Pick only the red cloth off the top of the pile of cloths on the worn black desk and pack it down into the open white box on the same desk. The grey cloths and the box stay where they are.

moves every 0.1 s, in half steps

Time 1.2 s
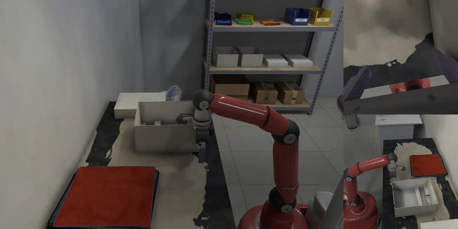C530 R531660454500600500502500600110e611635453

R502498502
R502494502
R500482502e500482500
R500466502e500464500
R502452502e500456500
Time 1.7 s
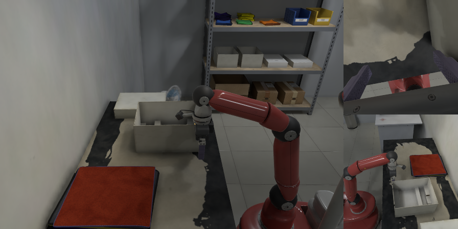C530 R531656454500600500503500600110e611631453

R502446502e496458500
R502450500e496458500
R502454502e498458500
R502458502e500458500
R502460502e500458500
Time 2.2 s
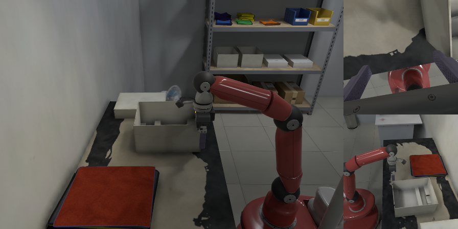C530 R531642454500600500502500600110e610619453

R502468502e504458500
R502482502e506470499
hold
hold
hold
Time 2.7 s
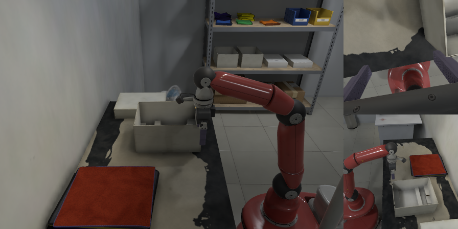C530 R531639454500600500502500600110e611613453

hold
R486498483498498504500
R470496463499498508500
R454496445501496510500
R442496432499494514500
R436496424500494516500
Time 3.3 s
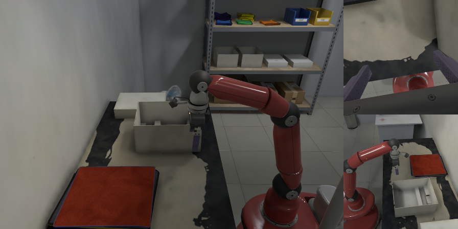C530 R521638442493600500499500600110e605615451

R435494422500494516500
R435496422498494516500
R435496422498494516500
R438494424499494514500
R442496430499494514500
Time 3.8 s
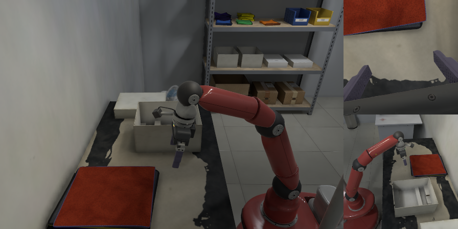C530 R503637420479598499494500600110e589621444

R454498445497494512500
R470496463499496508500
R484496482
R495498494498500502500
hold
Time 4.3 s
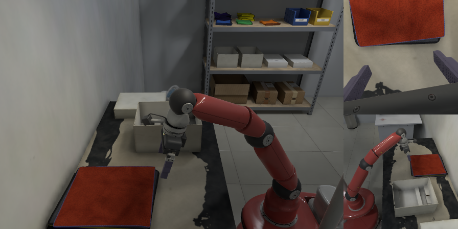C530 R495637411473596497491500600110e581626439

hold
R502498502
hold
R502496504
R504496504
hold
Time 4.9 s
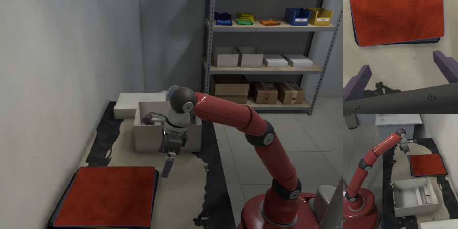C530 R495637411473596497491501600110e581626439

hold
hold
R488512501
R472526501
R454544499500500502500
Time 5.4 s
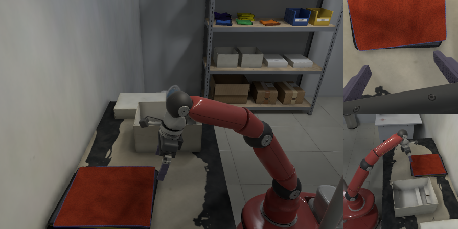C530 R491641411473596497491500600110e579627439

R445554496
R439560496500498502500
R437562497
R447566498
R462568498
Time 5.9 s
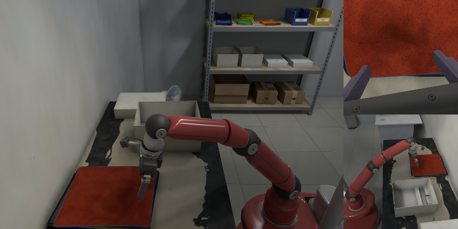C530 R475659410472596497490500600110e569634437

R480556500
R494546501
R500534502
R502524502
R502512502
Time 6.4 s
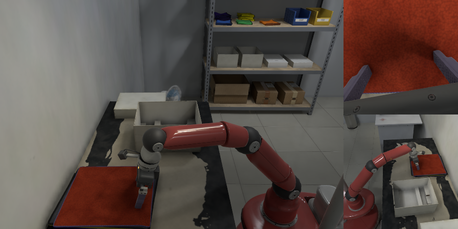C530 R473669410471596497490500600110e571633438

hold
hold
R502500502500500500490
hold
hold
hold
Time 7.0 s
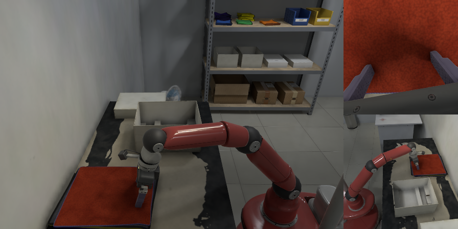C530 R473670410471596497490500600100e571633438

R502500500500500500490
hold
R502500502
hold
hold
R502500502500500500490
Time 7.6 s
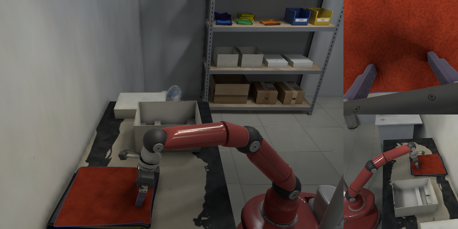C530 R473670410471596497490500600084e571633438

hold
hold
hold
R502500502500500500490
hold
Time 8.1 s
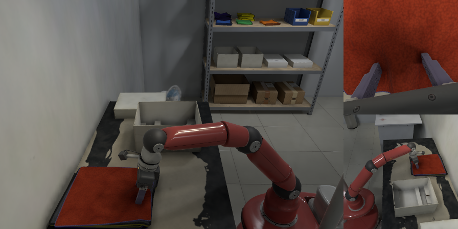C530 R473670410471596497490500600071e571633438

hold
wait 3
R500496502
R500484502
R502476502
R502480502
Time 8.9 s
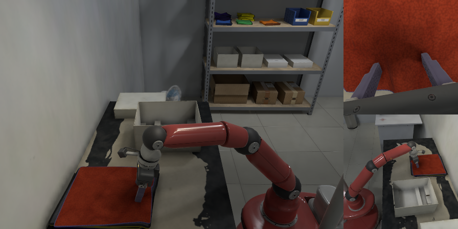C530 R473667410471596497490500600071e570633438

hold
hold
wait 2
R518498500
R532498499500500500489
R538496498
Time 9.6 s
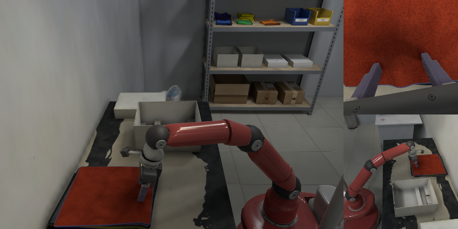C530 R476666409471596497490500600067e574631439

R530498499
R518500500
hold
hold
R502498502500500500480
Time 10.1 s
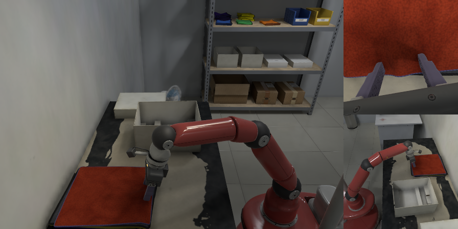C530 R480666409471596497490500600060e578628439

hold
hold
hold
R502498502498500500480
hold
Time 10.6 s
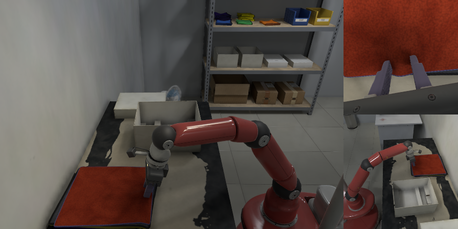C530 R480666409471596497490500600026e578627440

hold
hold
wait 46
R500498502500500500490
R500498502500500500490
R502498502500500500490
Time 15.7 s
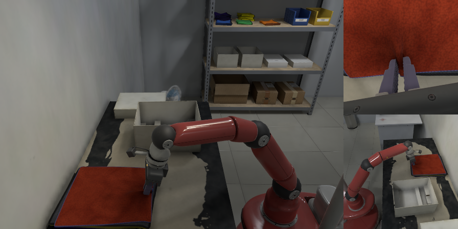C530 R480666409472596497490500600010e578628440

R502498502500500500495
R502498502500500502495
hold
R502498502500500500500
hold
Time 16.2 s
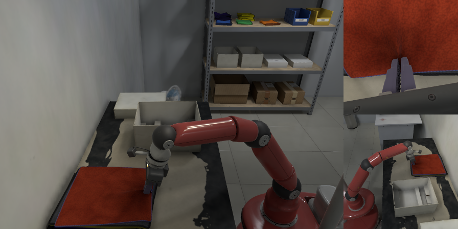C530 R480666409471596497490500600004e578627440

hold
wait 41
R502494500
R502482500
R502468502
R502458502
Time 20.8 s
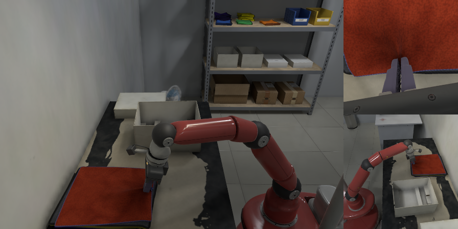C530 R480663409471596497490500600004e577628439

R502452502
R502458502
R502468502
R502482502
hold
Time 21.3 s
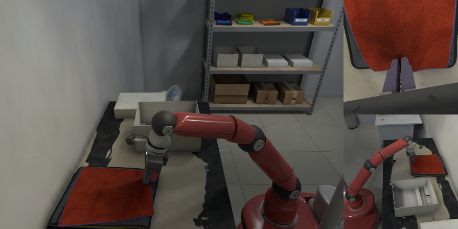C530 R480654409471596497490500600004e573631437

hold
hold
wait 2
R503480510499500506500
R506458521499502512500
R512436533498504518500
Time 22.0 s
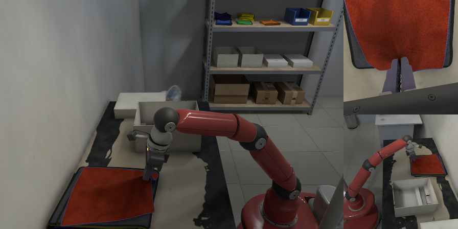C530 R481650411467594497491500600004e576629439

R512422539499506524500
R513410545499506528500
R513404547497506528500
R513402549497508530500
R513400549499508530500
